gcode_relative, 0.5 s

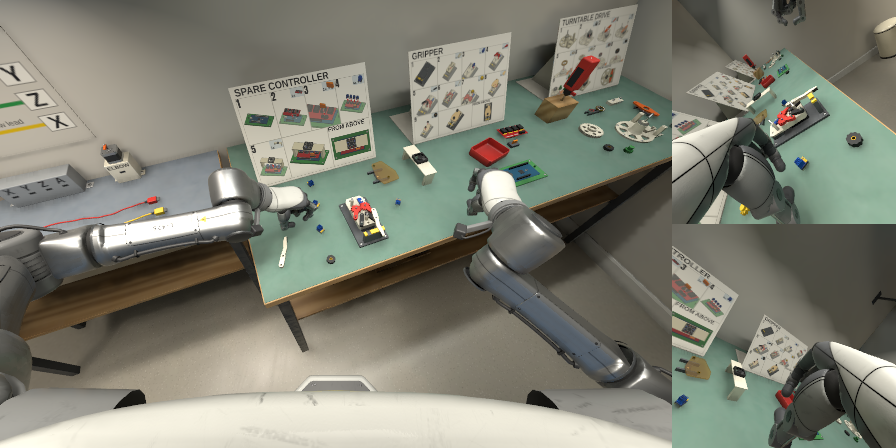R 546 -312 1043, 49 -9 -87, 85 -15 50, 6, tips 17 35 122, 19 67 123, 6 47 80, -11 43 71. L 558 101 920, 8 -6 -99, -51 85 -9, 11, tips 17 -32 122, 18 -70 123, 7 -47 80, -11 -44 71. Base. Head 0 55. Camera 126 1 1531, 57 0 -82, 0 -100 0

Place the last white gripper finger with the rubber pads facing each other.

T1 G91 G1 X0.3 Y0.0 Z-0.1 A0.0 B0.0 C0.0 S5.6
T2 G91 G1 X-3.4 Y45.0 Z-24.6 A0.7 B2.7 C-15.6 S10.6
